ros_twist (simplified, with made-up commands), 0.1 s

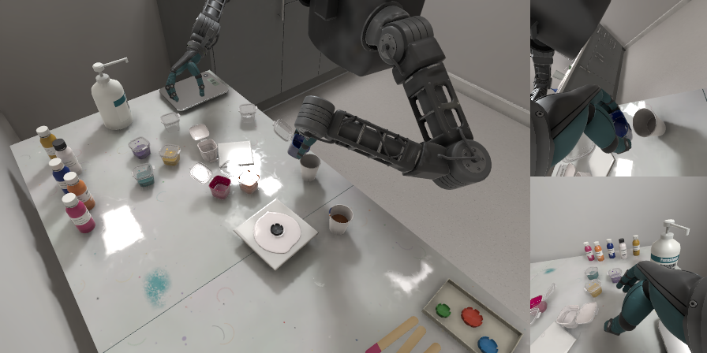R 504 -127 128, 8 65 -75, 99 -12 0, 66, tips 15 6 125, 21 87 126, 4 87 125, -13 87 122. L 298 234 116, 18 -19 -97, 70 72 -1, 44, tips 16 -14 124, 21 -72 125, 4 -74 125, -12 -71 121. Base. Camera 720 836 787, -31 -60 -74, -89 45 0

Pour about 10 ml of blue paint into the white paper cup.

right_twist: {linear: {x: 0.000, y: 0.000, z: 0.000}, angular: {x: 0.00, y: 0.00, z: 0.00}}
right_gripper: {position: 0.066}
right_thumb: {thumb_x: 0.000, thumb_y: 0.000, thumb_z: 0.000}
right_index: {index_x: 0.000, index_y: 0.000, index_z: 0.000}
right_middle: {middle_x: 0.000, middle_y: 0.000, middle_z: 0.000}
right_ring: {ring_x: 0.000, ring_y: 0.000, ring_z: 0.000}
left_twist: {linear: {x: -0.021, y: -0.033, z: -0.016}, angular: {x: -0.16, y: -0.12, z: -0.24}}
left_gripper: {position: 0.029}
left_thumb: {thumb_x: 0.000, thumb_y: 0.000, thumb_z: 0.000}
left_index: {index_x: 0.000, index_y: 0.000, index_z: 0.000}
left_middle: {middle_x: 0.000, middle_y: 0.000, middle_z: 0.000}
left_ring: {ring_x: 0.000, ring_y: 0.000, ring_z: 0.000}
cmd_vel: {linear: {x: 0.000, y: 0.000}, angular: {z: 0.00}}
